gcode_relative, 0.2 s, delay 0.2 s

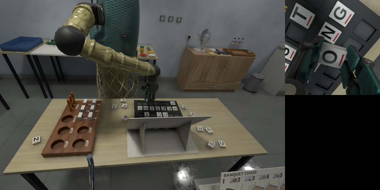R 544 81 98, -1 0 -100, -100 8 1, 41. Base. Camera 1206 -333 705, -71 38 -59, 41 91 9

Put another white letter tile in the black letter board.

G91 G1 X3.2 Y49.1 Z-6.7 A0.1 B0.2 C-4.6 S31.4
